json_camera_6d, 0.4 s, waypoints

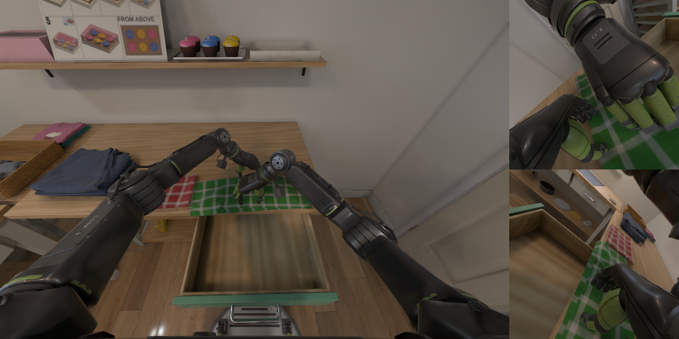R -18 120 646, 0 69 72, -100 1 -1, 54, tips 15 12 124, 21 81 125, 4 82 125, -13 82 122, -27 84 109. L -20 38 724, 0 69 72, -100 1 -1, 54, tips 15 -12 125, 21 -81 126, 4 -81 125, -13 -82 122, -27 -84 109. Base. Head 0 46. Camera 1430, 0 -69 -72
{"right": {"position": [-0.018, 0.120, 0.646], "rotation": [0.017, 0.722, -0.692, -1.000, 0.014, -0.009], "gripper": 0.054, "thumb": [0.015, 0.012, 0.124], "index": [0.021, 0.081, 0.125], "middle": [0.004, 0.082, 0.125], "ring": [-0.013, 0.082, 0.122], "little": [-0.027, 0.084, 0.109]}, "left": {"position": [-0.020, 0.038, 0.724], "rotation": [0.015, 0.721, -0.692, -1.000, 0.011, -0.010], "gripper": 0.054, "thumb": [0.015, -0.012, 0.125], "index": [0.021, -0.081, 0.126], "middle": [0.004, -0.081, 0.125], "ring": [-0.013, -0.082, 0.122], "little": [-0.027, -0.084, 0.109]}, "base": [0.000, 0.000, 0.000], "head": [0.001, 0.799]}

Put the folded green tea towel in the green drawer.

{"right": {"position": [-0.019, 0.123, 0.649], "rotation": [0.017, 0.722, -0.692, -1.000, 0.014, -0.009], "gripper": 0.053, "thumb": [0.015, 0.012, 0.124], "index": [0.021, 0.081, 0.125], "middle": [0.004, 0.082, 0.125], "ring": [-0.013, 0.082, 0.121], "little": [-0.027, 0.084, 0.109]}, "left": {"position": [-0.021, 0.041, 0.727], "rotation": [0.015, 0.721, -0.692, -1.000, 0.011, -0.010], "gripper": 0.053, "thumb": [0.015, -0.012, 0.125], "index": [0.021, -0.081, 0.126], "middle": [0.004, -0.082, 0.125], "ring": [-0.013, -0.082, 0.122], "little": [-0.027, -0.083, 0.109]}, "base": [0.000, 0.000, 0.000], "head": [0.002, 0.799]}
